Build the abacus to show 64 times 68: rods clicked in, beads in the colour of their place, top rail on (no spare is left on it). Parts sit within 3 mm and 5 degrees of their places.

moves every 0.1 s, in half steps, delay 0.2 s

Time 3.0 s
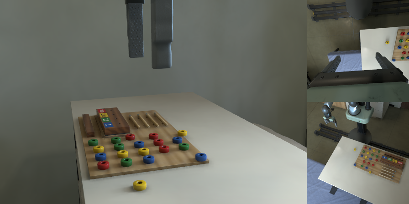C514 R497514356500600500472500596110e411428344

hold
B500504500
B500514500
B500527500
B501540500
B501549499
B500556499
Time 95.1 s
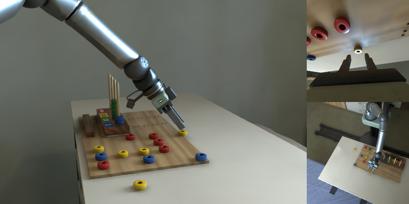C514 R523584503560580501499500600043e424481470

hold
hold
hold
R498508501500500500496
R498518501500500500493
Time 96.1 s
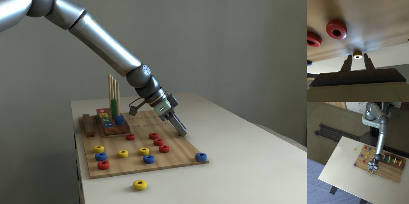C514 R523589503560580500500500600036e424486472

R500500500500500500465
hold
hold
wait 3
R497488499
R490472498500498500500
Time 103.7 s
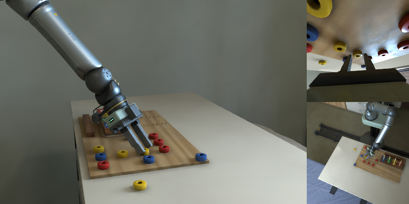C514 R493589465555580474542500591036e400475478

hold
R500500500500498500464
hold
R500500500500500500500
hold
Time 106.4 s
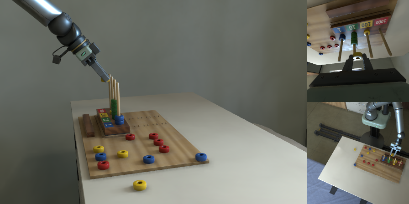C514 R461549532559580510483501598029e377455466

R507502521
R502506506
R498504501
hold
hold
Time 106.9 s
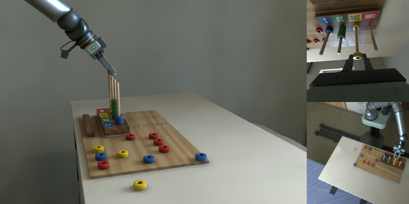C514 R464546542558580516474500596029e382458468

hold
R500502500
R502504499
R501510497
R499520498
R500538500
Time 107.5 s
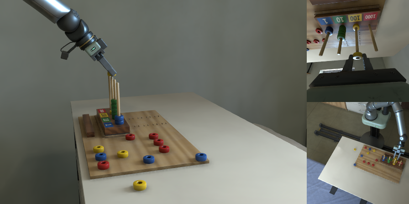C514 R464548542558580516474500597029e382458469

R500560500
R500582500
R500594500
R500592500
R500578500
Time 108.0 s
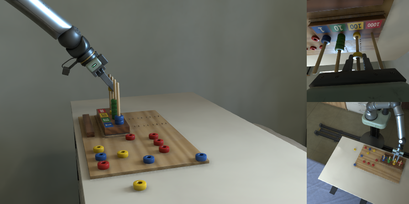C514 R464566542558580516474500597029e382467476

R500552500
R500526500501500502513
R499510498
R500502500500500500500
hold
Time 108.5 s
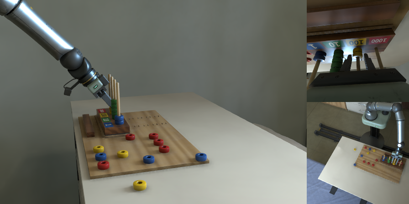C514 R464578542558580516474500597042e382475481

R500500500
hold
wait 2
R489494496
R476490489500502500500
R464488468500508500500
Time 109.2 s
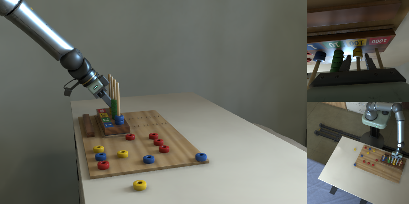C514 R464579542558580516474500597042e381475481

R459492446500516500500
R465496424500524500500
R476502408500532500500
R489506398498536501500e469488489
R497508397498538501500e481490491
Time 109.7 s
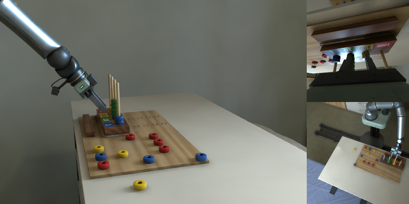C514 R455577527560580508488499599042e368469477

R506508397500540500500e489496496
R510508398499540498500e497500499
R517510399498542501500e510502502
R520512400498544501500e519504505
R520512400500544500500e524506505
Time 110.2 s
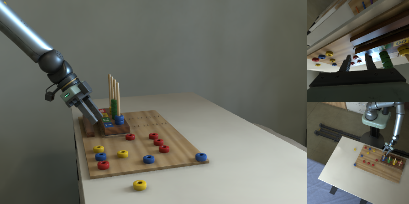C514 R455579499558580485525499597042e366468476

R517514403500542500500e527506506
R513518420500536500500
R509520440498528501500
R505516465498516501500
R503512486500506500500
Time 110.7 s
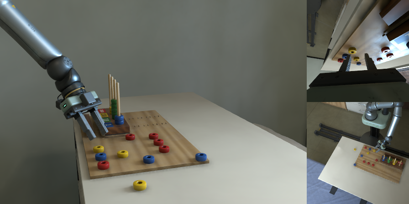C514 R460582475549580466558499582042e372469477

hold
hold
hold
hold
R498510501500500500497
R498518501500500500494
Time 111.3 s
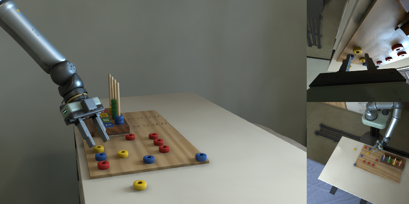C514 R461585470546580462564500577042e374471479

R501520502
R500518500
R500512500
hold
hold
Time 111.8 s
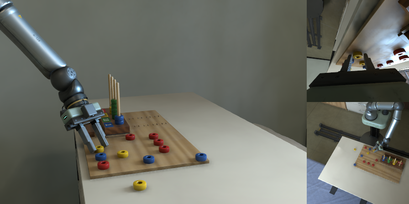C514 R460590471546580462564500577036e375475481

R500500500500500500464
hold
hold
hold
hold
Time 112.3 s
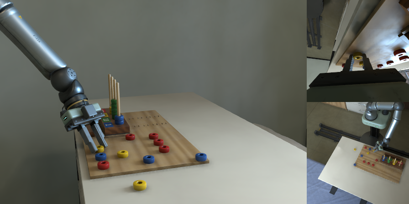C514 R460590471546580462564500577028e375475481

hold
R499488503
R499476509500498500500
R500460526500490500500
R499450548500480500500
R498446571500472500500
R498446586500466500500
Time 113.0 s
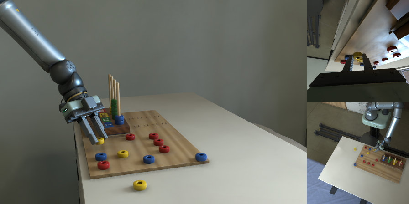C514 R460581477549580466557500582028e372469477

R496448591500466500500
R495448594499464498500
R495448594499464498500
R496446591500464500500
R498448590500464500500
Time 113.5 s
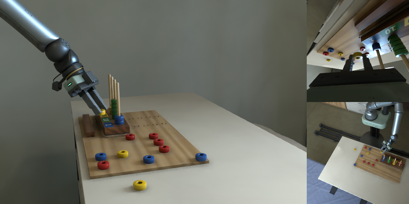C514 R459566502558580483527500596028e368462472

R501448593500464500500
R507448593500464500500
R513448590503466501500
R516452587503466501500
R520458581500468500500
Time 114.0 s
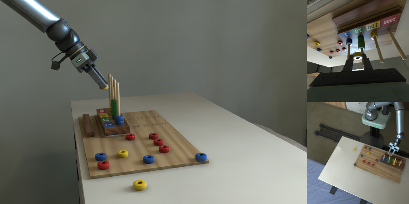C514 R460552528560580504493500600028e373457468

R519476559500476500500
R514492538502484499500
R508500518
R501504506
R500504500
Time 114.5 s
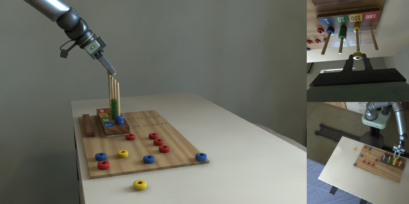C514 R464546542558580516474500597028e381457468

hold
hold
R500502500
R499504498
R499510498
R500516500
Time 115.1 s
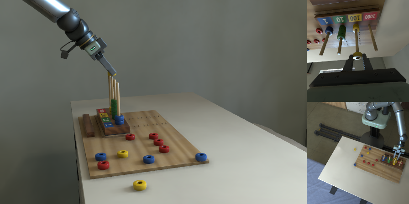C514 R464547542558580516474500597028e381458469

R500534500
R500552500
R500572500
R500586500
R500584500
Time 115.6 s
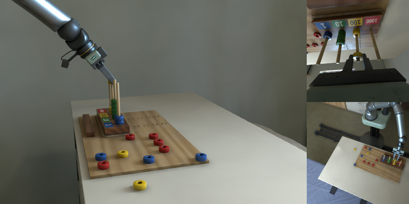C514 R464559542558580516474500597028e381464473

R500570500
R497546499
R498524501500500500514
R500508500
hold
